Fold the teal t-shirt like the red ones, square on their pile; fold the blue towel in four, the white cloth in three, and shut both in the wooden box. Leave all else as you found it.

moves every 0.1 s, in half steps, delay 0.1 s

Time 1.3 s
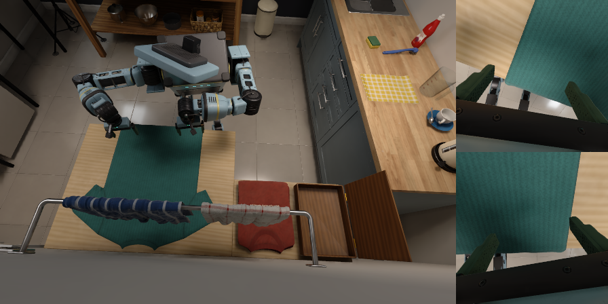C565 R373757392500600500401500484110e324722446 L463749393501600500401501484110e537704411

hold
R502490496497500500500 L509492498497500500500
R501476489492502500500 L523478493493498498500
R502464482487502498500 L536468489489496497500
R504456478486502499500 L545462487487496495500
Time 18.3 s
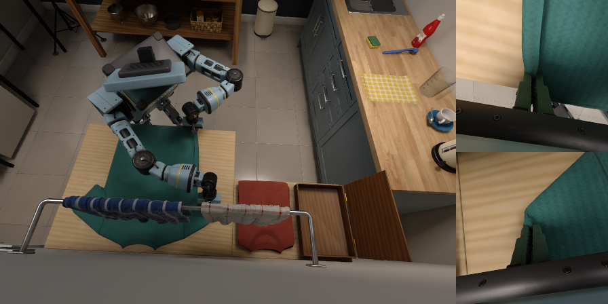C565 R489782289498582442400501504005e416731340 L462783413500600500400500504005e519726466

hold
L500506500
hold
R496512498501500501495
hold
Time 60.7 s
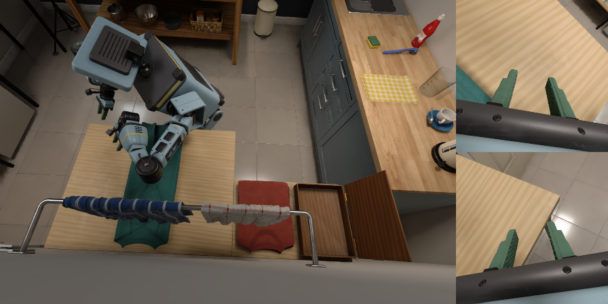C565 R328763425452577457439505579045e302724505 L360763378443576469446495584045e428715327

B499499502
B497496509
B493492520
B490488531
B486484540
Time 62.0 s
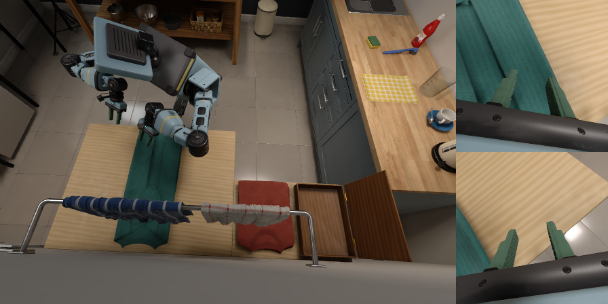C565 R350763415472577442413505550045e296724479 L399763384459576450418495557045e481715363

B474467580
B475468578
B476470574
B478472569
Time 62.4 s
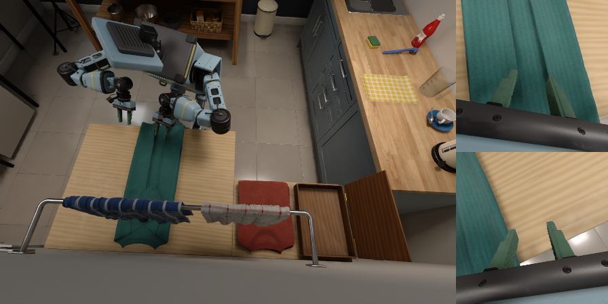C565 R366763414486577437404505527045e298724463 L420763395473576441407495536045e505715394

B479474563
B481477557
B484481548
B487485539
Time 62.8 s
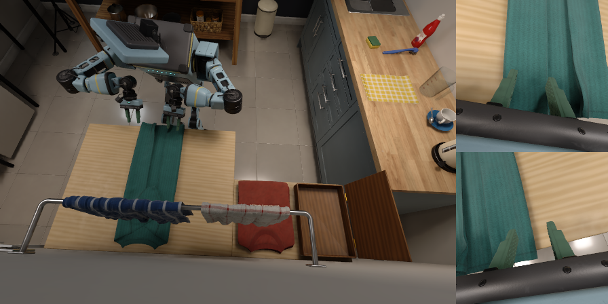C565 R377763416499577436400505508045e302724451 L434763408485576437402495518045e518715423

B490488529
B493492519
B497497509
hold
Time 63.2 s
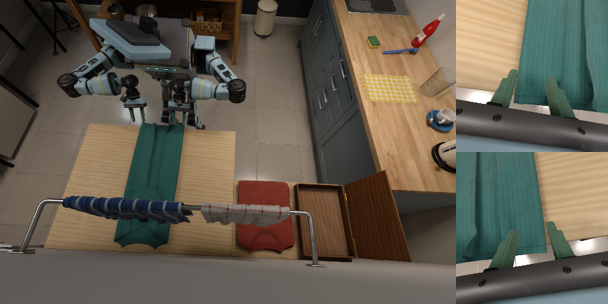C565 R383763417505577436400505499045e304724445 L440763415491576436400495508045e522715438

hold
hold
hold
hold
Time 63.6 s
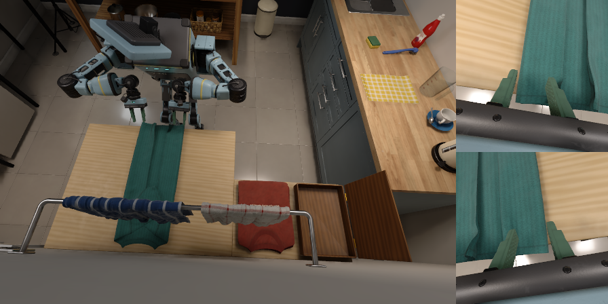C565 R384763417505577436400505499045e304724445 L441763415491576436400495508045e523715438

hold
hold
B493500500
B478500500
B463500500
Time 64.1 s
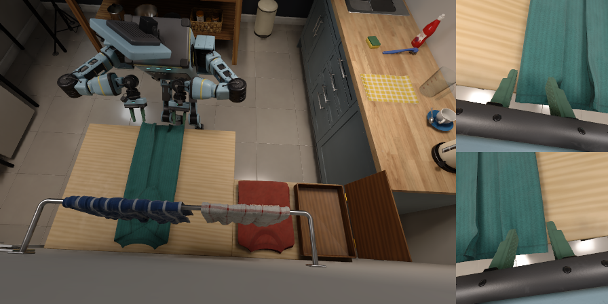C565 R384764417505577436400505499045e304724446 L441763415491577436400495508045e523715439

B454500501
B456500501
B467500500
B485500500
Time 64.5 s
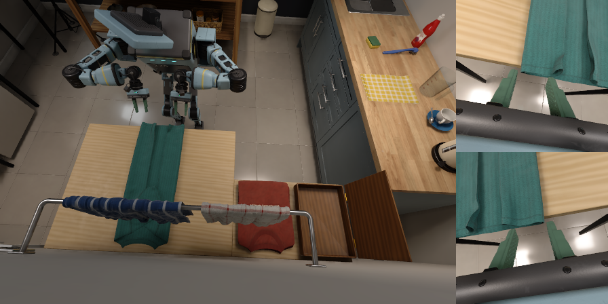C565 R384763433505577436400505498045e305724463 L442763431491576436400495508045e523715456

hold
hold
hold
hold
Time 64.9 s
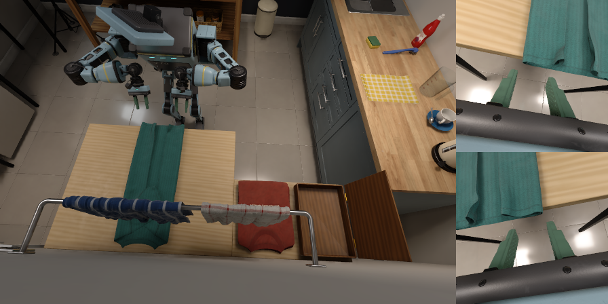C565 R385763438505577436400505498045e305724467 L442763436491576436400495508045e524715460

hold
hold
hold
hold
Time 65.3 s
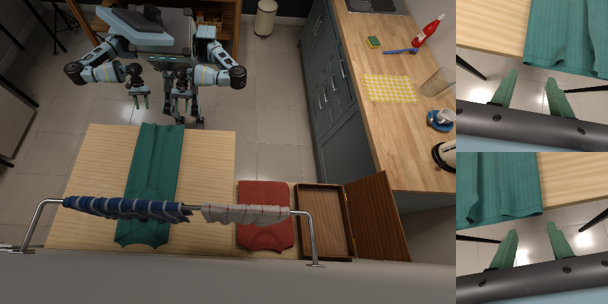C565 R385763439505577436400505498045e305724467 L442763437491576436400495508045e524715460

R500500500497496506500 L500500500497504494500
R500502500497492511500 L500502500496508490503
R499504499495490515500 L499504499494510487500
R499504499495488515503 L500504497492512485500
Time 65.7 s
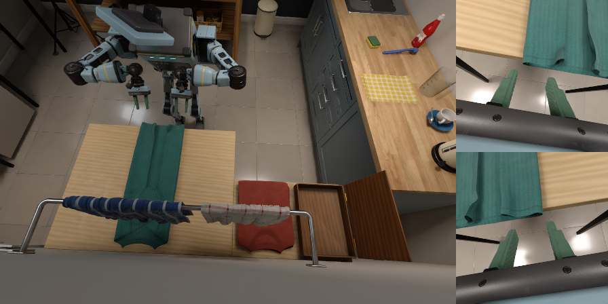C565 R385763439504576435400501495045e306723466 L442763437492576435401499511045e523715460

R499504499494488517500 L500504497492514483500
R499504499492486518500 L500504500491514481500
R501506499492486521500 L499506499491514481500
R501506499492484521500 L500506497492516480500
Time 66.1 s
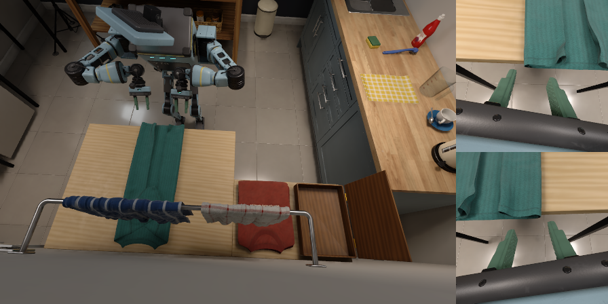C565 R384764438501573432402488486048e308722465 L442764436495572431403512520048e520714458

R500508497490484522500 L500506497491516478500
R499508499490484522500 L499508499490516477503e481490491
R499508499492482524503 L499510499488518475500e483488491
R500508497490482525500 L499508496488520475500e483490494
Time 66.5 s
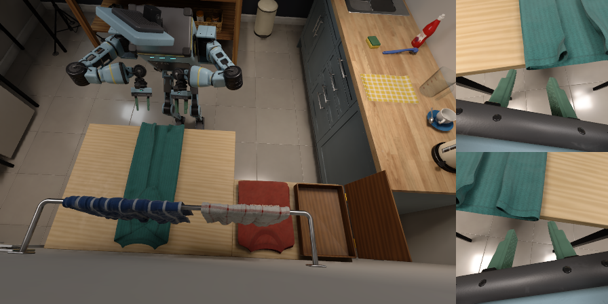C565 R385766438498568427407471476048e311721463 L442766436497568427409528530048e517712457

R500510497490482525500 L499510496490520477500e485490495
R500510497490480525500 L499510496488520475500
R499510496489480526500e512488495 L499510496488518475500
R502512496489482526500e519488491 L497512494488518475500
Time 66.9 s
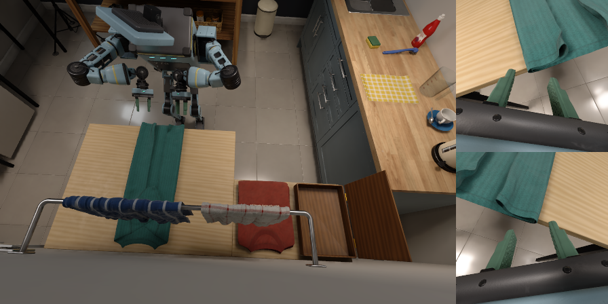C565 R385768437496563422417455467051e313720462 L442768435498563422419545539051e513710455

R502512496489482526500e516488491 L497512494488520475503
R502512496492480526503 L499512496487520474500
R500512497492482526500 L499512499489518473500
R500510497490484528500 L499510499489516473500
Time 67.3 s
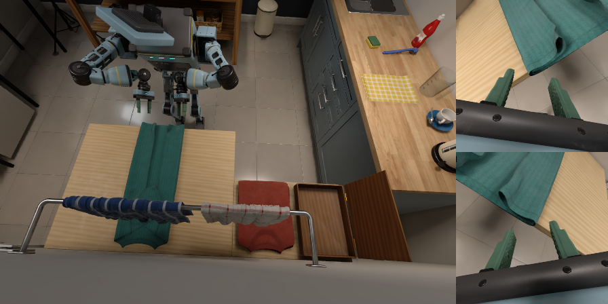C565 R385771436496555417435435460054e316717461 L442771434497555417438565545054e509709454

R500514497490484528500 L500514497490516474500e472492493
R502514496490486528500 L500514497490514474500e471490491
R502514496492488526500 L500514497489512473500e464494490
R502514496492488526500 L499516496489512473500
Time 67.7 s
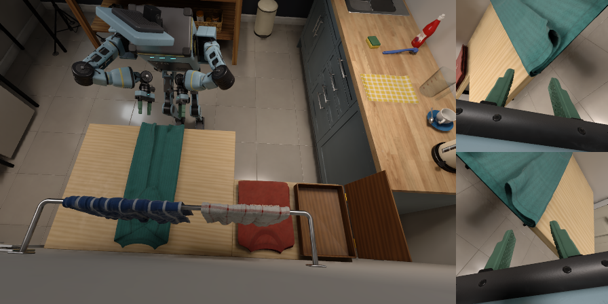C565 R385773436496548412455421459054e321716459 L442773433498549413458579545054e503708452

R499512496490488525500 L499514496490512477500
R500514497492488524500e524492491 L500514497491512478500
R502514496493490522500e527492491 L500514497491512478500
R502514496493490522500 L499514496491510478500
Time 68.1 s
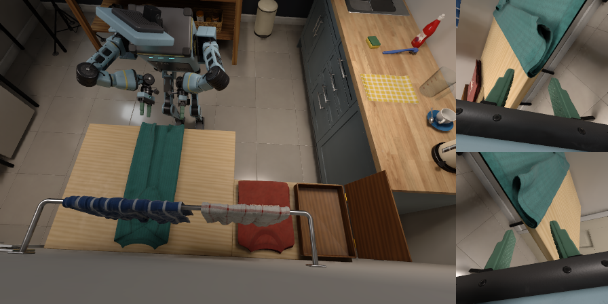C565 R385776435495542409475412461054e327715457 L441776432498542409477588541054e496708450

R502514496493490519500 L499514496492510480500
R500512497495492518500 L497512497494508481500
R501510499495492518500 L499510499494508484500
R501508499496494514500 L500510497494506487500
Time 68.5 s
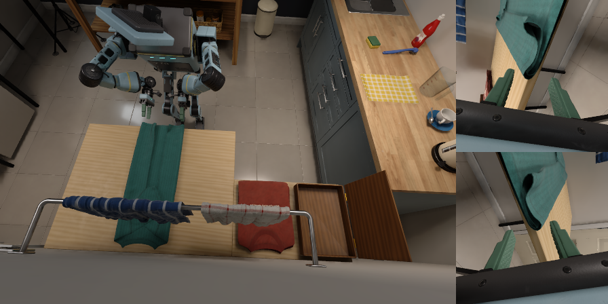C565 R385779434496537407491407464054e332715455 L441779431497537407494593537054e490708449

R501506499498496507500 L501506499496504493500
L500502500
hold
hold
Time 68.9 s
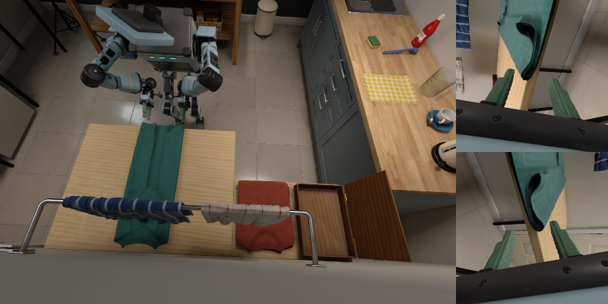C565 R385780434497535406499406466054e334715455 L441780431496534406501594534054e488709449

hold
R499500496 L499500496
R499502490 L500502492e496492501
R499504487 L501502489e499492501
R499504490 L501502489
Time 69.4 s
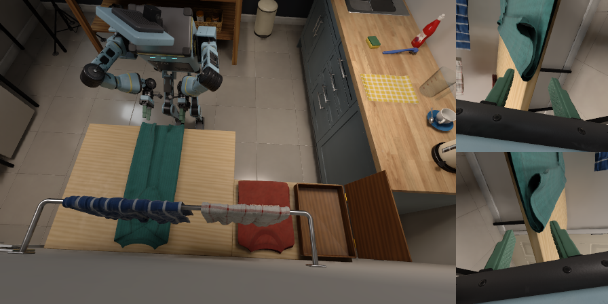C565 R385781432497535406498406465054e334715455 L441780430496534406501594534054e488708449

R499502490499500501500 L499502490
R499502487 L499502490
R499504487e503494500 L501502489501500499500
R499504490500500500497 L501502489501500499497
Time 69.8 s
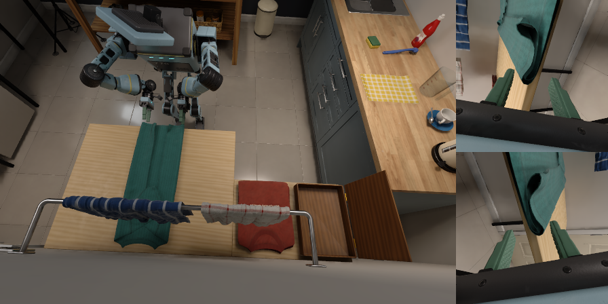C565 R385781430496534406499406466054e333715455 L441781427496534406501594534054e488708449

R500502492 L501502489
R499504490 L501504489
R499502487 L499502490e508508500
R501504489 L499502490e511510501
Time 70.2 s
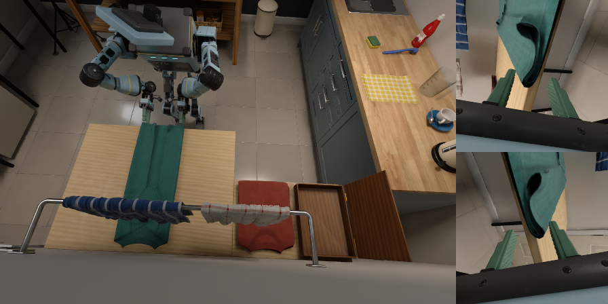C565 R385782428496534406499406466051e333714455 L441781425497535406501594535051e489707449

R501504489 L499502490e508506500
R499502490 L501502489e511506501
R499502490e491508502 L501502489e514508501
R499504490e489512502 L499502490e511510501
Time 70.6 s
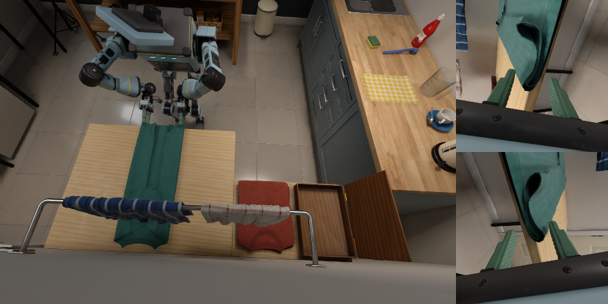C565 R385783425496534406499406466051e333714455 L441782423497535406501594535051e492709449

R499504493 L499500493
hold
R500500500
R500500500500500500487 L500500500500500500487
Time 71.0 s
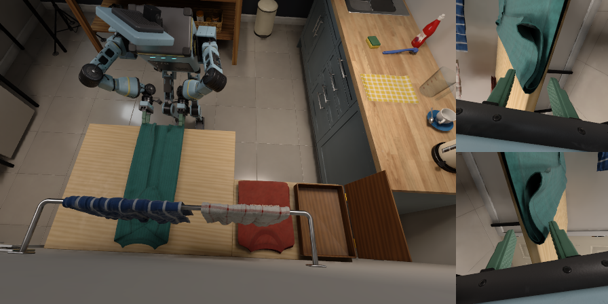C565 R385783424496534406499406466051e331715455 L441782421496535406501594535051e493710449

hold
R500500500
hold
R500500500500500500488 L501500501500500500488
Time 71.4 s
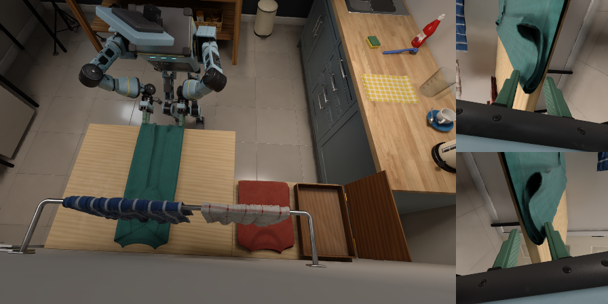C565 R385783424496534406499406466038e331715455 L441782421496535406501594535038e493710449

hold
L500500500
R500500500500500500488 L500500500500500500490
L500500500500500500490
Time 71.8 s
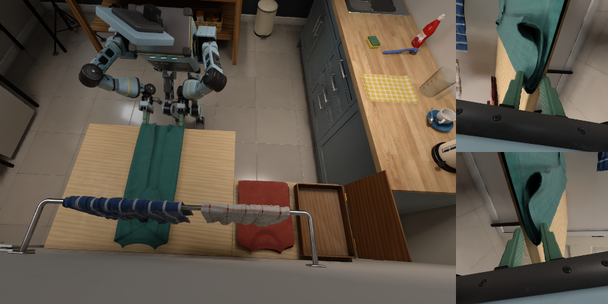C565 R385783424497534406499406466020e331715455 L441782422496535406501594535019e493710449

R500500500500500500497 L500500500500500500497
R500500500500500500493
R500500500500500500494 L500500500500500500493
L500500500500500500493
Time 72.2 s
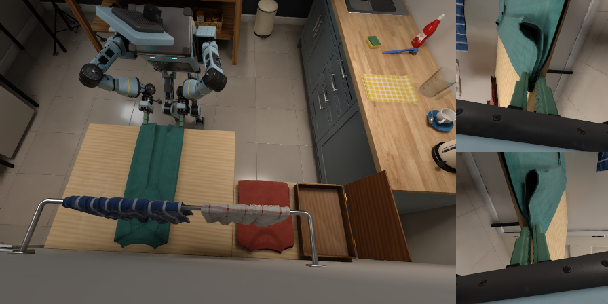C565 R385783424497534406499406466006e331715455 L441782422496535406501594535013e493710449

hold
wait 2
R500500500500500500490
hold
hold
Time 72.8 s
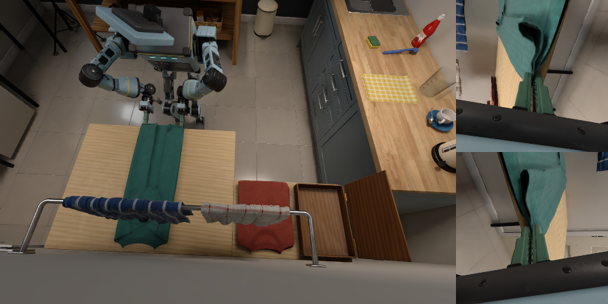C565 R385783424497534406499406466004e331715455 L441782422496535406501594535005e493710449

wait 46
R500488500504500499500 L500488500504500499500e515498505
R500472500509500498500 L500472500507498499500e539492508
R500460497513502499500 L500460500511498501500
R500458494516502499500 L499458499514500501500
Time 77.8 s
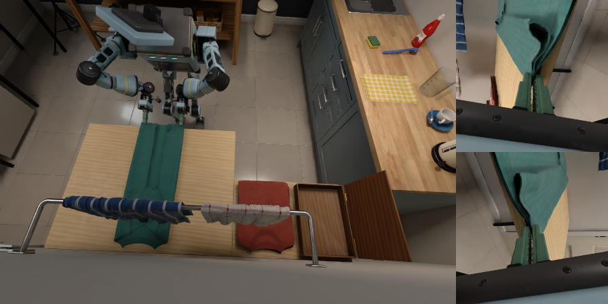C565 R385779424497538408498408462004e329712456 L441778422497538408501592538005e497709450

R499456487518500499500 L499456490518500499500
R498452480521498500500 L499452482521500500500e554468527
R498450474521500500500 L500452473523502498500e552476528
R500452467523500498500e466464528 L502454466523502498500e540468529
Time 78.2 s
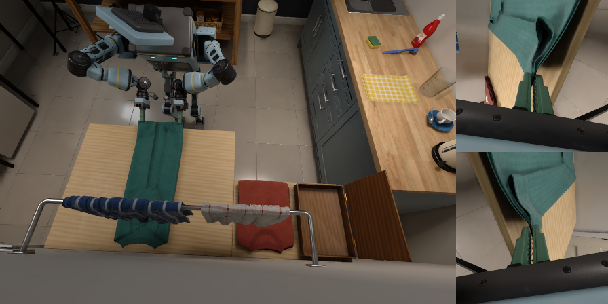C565 R384770421497551414498414449004e323702461 L441769419498551414502586551005e506701455

R499454460523500498500e465482524 L499454460521500500500e523460525
R496460457521500500500 L496460457521500500500e520482517
R498464456520500498500 L497464455520500501500e519500509
R499470455518500499500 L502470455517500501500e511500506
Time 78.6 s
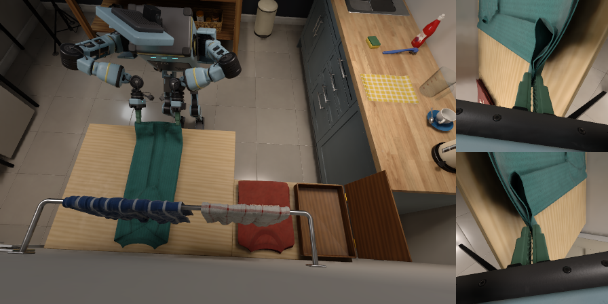C565 R384761414497563422497422437004e316696466 L440760412498563422503578563005e513695460

R498474456516500499500 L501476456516500499500
R498480459513500499500 L499480457513500499500
R498486462510500499500 L499486463510500499500
R500490467507500499500 L500490467507500499500
